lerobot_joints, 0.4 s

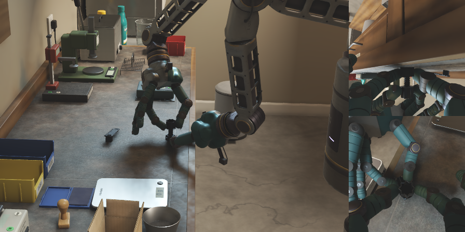R joints -10 75 -48 72 64 81 -68, 721 -116 67, -21 65 -73, 94 35 4, 32, tips 0 -32 231, 37 123 233, 0 28 234, -37 123 233. L joints 0 70 -7 120 146 59 68, 681 -73 21, 62 -60 -51, 70 71 2, 19, tips 0 26 231, 37 -125 232, 0 -22 233, -37 -124 232. Torso joints 231. Camera 656 1803 910, 2 -92 -39, -100 -3 2
{"right_j1.pos": -10.3, "right_j2.pos": 75.3, "right_j3.pos": -47.8, "right_j4.pos": 72.0, "right_j5.pos": 64.0, "right_j6.pos": 81.4, "right_j7.pos": -67.6, "right_grip.pos": 16, "right_thumb_x.pos": 0.0, "right_thumb_y.pos": -31.8, "right_thumb_z.pos": 231.5, "right_index_x.pos": 36.8, "right_index_y.pos": 122.9, "right_index_z.pos": 232.7, "right_middle_x.pos": 0.0, "right_middle_y.pos": 28.0, "right_middle_z.pos": 234.3, "right_ring_x.pos": -36.8, "right_ring_y.pos": 123.1, "right_ring_z.pos": 233.1, "left_j1.pos": -0.3, "left_j2.pos": 69.8, "left_j3.pos": -6.7, "left_j4.pos": 120.0, "left_j5.pos": 145.8, "left_j6.pos": 58.9, "left_j7.pos": 68.5, "left_grip.pos": 9, "left_thumb_x.pos": 0.0, "left_thumb_y.pos": 25.7, "left_thumb_z.pos": 230.7, "left_index_x.pos": 36.8, "left_index_y.pos": -124.7, "left_index_z.pos": 232.5, "left_middle_x.pos": 0.0, "left_middle_y.pos": -21.5, "left_middle_z.pos": 233.5, "left_ring_x.pos": -36.8, "left_ring_y.pos": -124.3, "left_ring_z.pos": 232.0, "t1.pos": 230.6}

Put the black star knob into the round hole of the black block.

{"right_j1.pos": -10.0, "right_j2.pos": 75.7, "right_j3.pos": -47.5, "right_j4.pos": 71.7, "right_j5.pos": 64.1, "right_j6.pos": 80.9, "right_j7.pos": -67.8, "right_grip.pos": 8, "right_thumb_x.pos": 0.0, "right_thumb_y.pos": -25.5, "right_thumb_z.pos": 229.5, "right_index_x.pos": 36.9, "right_index_y.pos": 123.0, "right_index_z.pos": 232.6, "right_middle_x.pos": 0.0, "right_middle_y.pos": 16.7, "right_middle_z.pos": 230.6, "right_ring_x.pos": -36.9, "right_ring_y.pos": 123.5, "right_ring_z.pos": 231.8, "left_j1.pos": -0.3, "left_j2.pos": 69.9, "left_j3.pos": -6.6, "left_j4.pos": 119.9, "left_j5.pos": 145.7, "left_j6.pos": 58.5, "left_j7.pos": 68.8, "left_grip.pos": 2, "left_thumb_x.pos": 0.0, "left_thumb_y.pos": 7.8, "left_thumb_z.pos": 223.7, "left_index_x.pos": 36.9, "left_index_y.pos": -124.3, "left_index_z.pos": 232.7, "left_middle_x.pos": 0.0, "left_middle_y.pos": 3.6, "left_middle_z.pos": 223.3, "left_ring_x.pos": -36.9, "left_ring_y.pos": -123.8, "left_ring_z.pos": 232.2, "t1.pos": 230.4}
